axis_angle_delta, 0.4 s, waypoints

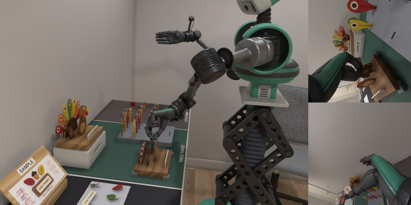R 471 -200 458, 16 99 -1, 99 -16 -5, 96, tips 15 -12 123, 21 106 124, 4 106 125, -13 107 122, -28 104 102. L 413 321 87, 3 76 -64, -100 -1 -6, 0, tips 15 -42 124, 23 -55 125, 7 -55 125, -10 -41 57, -22 -41 51. Base. Camera 202 1407 589, 19 -93 -30, -98 -21 5

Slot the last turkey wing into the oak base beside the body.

right position: 0.0 0.0 0.0
left position: 0.0 0.1 -0.2; rotation: 0.00 0.02 1.00 0.5; thumb: 0.2 -2.1 -0.9; index: -0.2 1.1 -0.5; middle: -0.2 1.1 -0.6; ring: 0.0 0.2 0.1; little: 0.0 0.0 0.0
base: 0.0 0.0 0.0
